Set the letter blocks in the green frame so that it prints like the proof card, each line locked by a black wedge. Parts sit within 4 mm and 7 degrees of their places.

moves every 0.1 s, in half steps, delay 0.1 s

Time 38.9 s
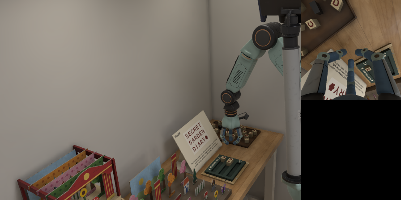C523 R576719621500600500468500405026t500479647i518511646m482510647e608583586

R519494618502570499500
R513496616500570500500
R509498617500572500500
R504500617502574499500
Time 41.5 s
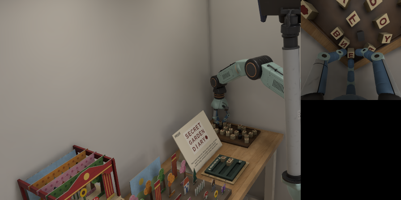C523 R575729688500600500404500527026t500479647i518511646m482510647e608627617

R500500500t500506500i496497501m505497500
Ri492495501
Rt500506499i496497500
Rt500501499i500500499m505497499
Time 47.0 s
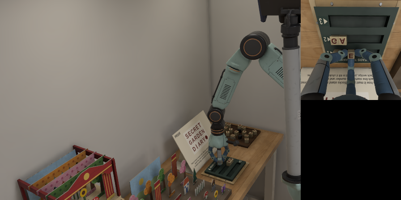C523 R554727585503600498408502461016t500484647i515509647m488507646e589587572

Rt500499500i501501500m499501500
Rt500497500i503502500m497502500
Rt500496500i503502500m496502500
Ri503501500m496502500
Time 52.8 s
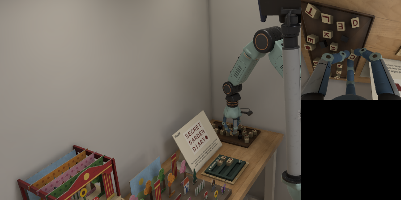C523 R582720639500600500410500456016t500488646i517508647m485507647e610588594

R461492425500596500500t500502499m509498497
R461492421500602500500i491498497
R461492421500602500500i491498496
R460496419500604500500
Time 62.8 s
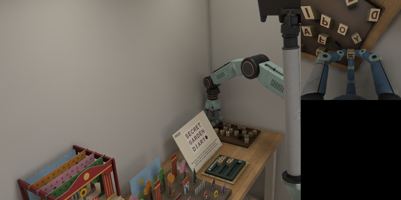C523 R565723681500600500427500568016t500482647i514510647m489507646e603621613

R521488454500468500500
R530492427500450500500
R537492407502436499500i497495498m502497498
R535490394501426497500
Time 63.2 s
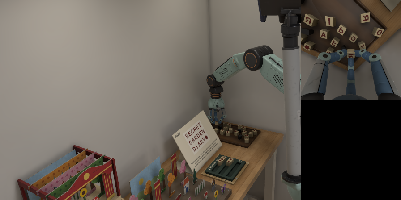C523 R570720669500600501410499544015t500482646i514510647m489507646e606605606

R531490387501418497500t500505498i496494497
R524492382501414497500
R515494380500412496500
R505496379498412497500m502499499
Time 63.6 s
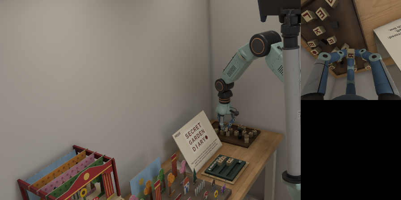C523 R576718645500600503401501485015t500482646i514509647m490505645e608589594

R495498378498410497500
R484500383500408496500
R476502385500410496500
R465504386499410494500
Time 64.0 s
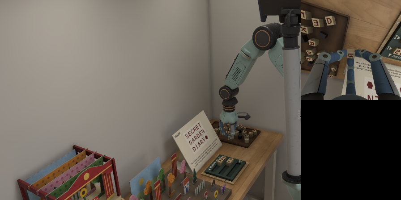C523 R574718619501600504433504426015t500482646i514509647m490505645e606582582

R455504389497412495500
R447506394498414497500
R441508400498416497500
R439508408498424497500i494493497m502500500
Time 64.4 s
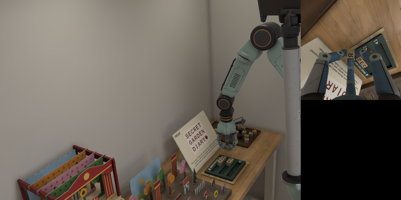C523 R564719595502600505494505400016t500482646i515510647m490505645e598581572

R441508424498436497500
R455506446499454498500
R470504467497472499500
R485502483498486501500
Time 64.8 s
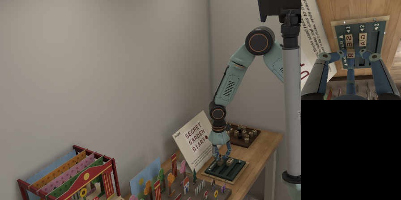C523 R552721581503600505535504407016t500482646i515510647m490506646e591582566

R496500493498494501500
R499500498
hold
hold
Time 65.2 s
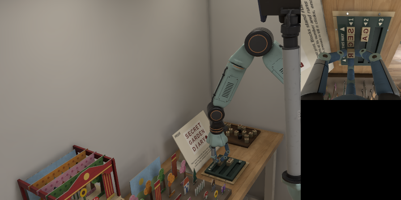C523 R551721579503600504540503408016t500482646i515510647m490506646e591583565

hold
hold
R500508500500502500500
R498516501498502501500
R498518501
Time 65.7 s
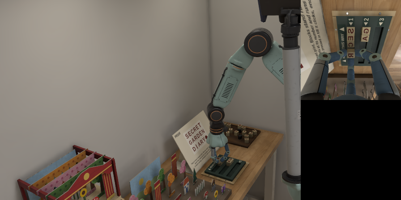C523 R551722579502600504539503408016t500482646i515510647m490506646e590584566

R500516500
R500512500i494492496m501500499
R500512500
R500512500
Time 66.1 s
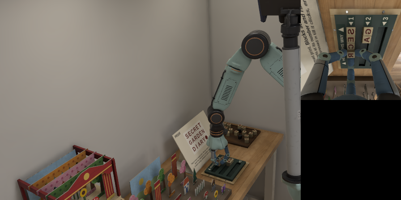C523 R551726580502600503539502408016t500482647i515509647m490506645e588586567

R501510502
R501508502
R501506502
R501502502
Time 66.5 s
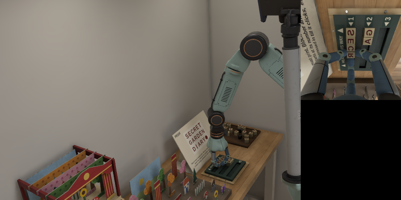C523 R551727580502600503539502408016t500482646i515509647m490506645e587587568

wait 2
Rt500503499i497496499m501500500
Rt500499500i500499500m501500500
Rt500498500i502501500m498501500
Rt500496500i504502500m496502500
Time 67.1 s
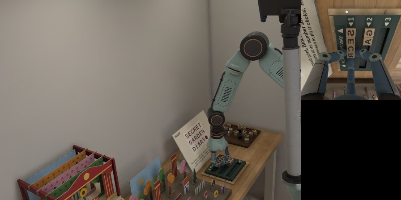C523 R551727580502600503539502408018t500480647i515510647m489507646e588587568

hold
hold
Rt500501500
hold
R500490500
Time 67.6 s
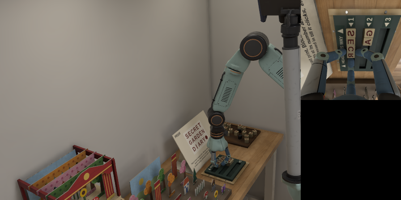C523 R551727580502600503539502408024t500478647i518512647m486508646e588587568

R500472500
R508466509500510500500t500499500i501500500m497502500
R526478526500526500500m496502501
R543488546499544503500m496502501
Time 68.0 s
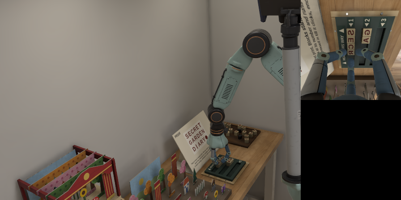C523 R553722581502600504534503406025t500478647i519512647m485509646e592583568

R559488565499562503500
R571486576499574503500i500499499
R577488579499578503500
R577492582501580502500
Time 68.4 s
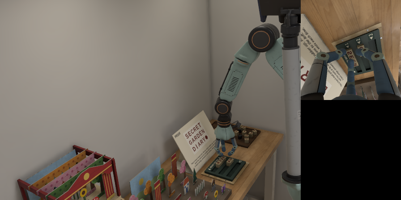C523 R566719596501600502486502401027t500478647i519511647m482511646e602579575

R578494584500582500500
R579498585500584500500
R580500584500582500500
R575504580500578500500
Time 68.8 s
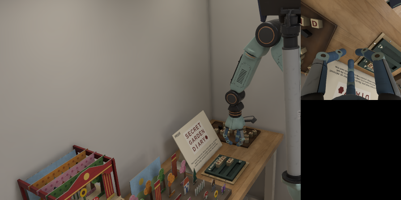C523 R583719613500600501432501427027t500478647i519511646m482511647e612579584

R570506575500572500500
R556506560500556500500
R539504540500540500500
R521502522500524500500
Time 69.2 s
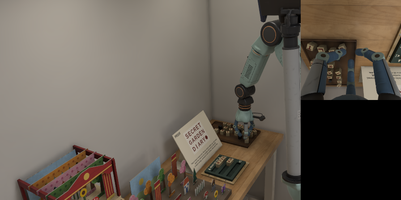C523 R597720628500600500406500467027t500478647i519511646m482511647e618581590

R508500509
R502500503
R501500502502500499500
hold
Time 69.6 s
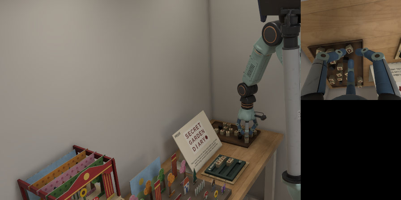C523 R599720630500600500403500474027t500478647i519511646m482511647e619582591

hold
hold
hold
R500514500
R500530500
